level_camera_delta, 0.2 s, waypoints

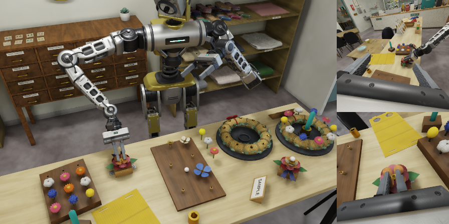R -200 898 815, 26 64 -72, -94 -1 -34, 16. L 100 584 977, -69 29 -66, -55 37 75, 110. Base. Camera 975, 0 62 78, 100 0 0

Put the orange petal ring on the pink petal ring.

R500502500500500500495 L501500499 B499500500
